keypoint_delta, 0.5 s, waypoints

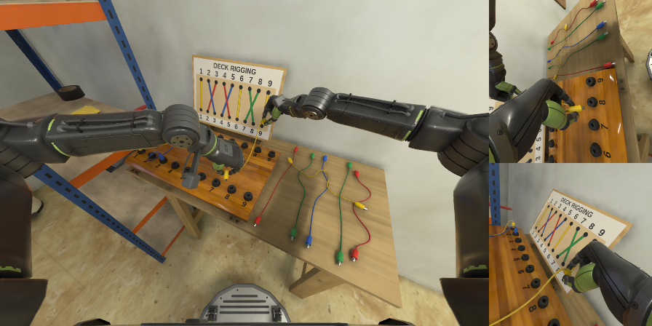R 80 331 547, -38 89 26, -22 -36 91, 4, tips 15 33 124, 16 59 126, 7 45 63, -10 42 56, -22 42 51. L -55 379 328, -19 93 31, -98 -16 -15, 3, tips 16 -34 124, 16 -59 126, 7 -45 62, -10 -43 56, -22 -42 51. Base. Head 0 46. Camera 526, 0 72 69, 100 0 0

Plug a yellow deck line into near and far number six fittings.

R455529519447471496464482490t501511497i502488496m500500500r500500501l500500500 L440526506493470555483465560t501490497i502511497m500500500r500500500l501501500 B500500500
